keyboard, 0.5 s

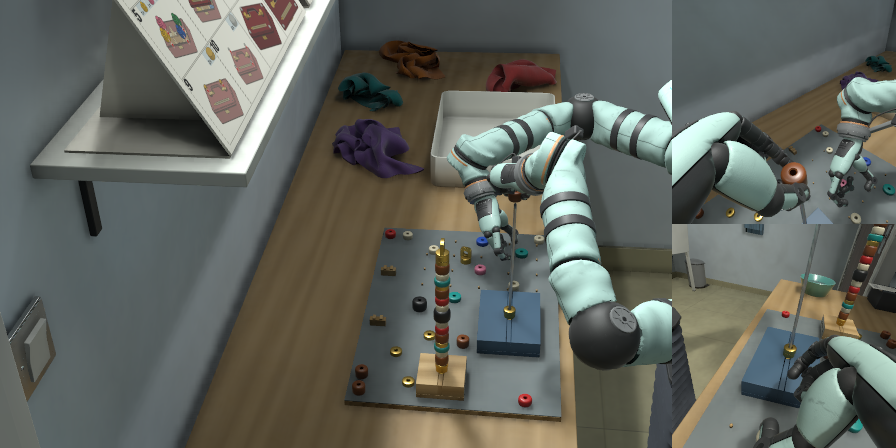R 279 1079 1563, 53 82 -21, -36 -1 -93, 28, tips 13 11 90, 13 67 91, 5 36 62. L 252 872 1435, 25 82 52, 90 0 -44, 9, tips 13 -24 104, 13 -52 105, 5 -37 53. Base. Camera 1176, -3 54 84, 100 5 0

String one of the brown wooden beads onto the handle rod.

R> z28 thumb 2 -21 13 index 0 19 14 L> x9
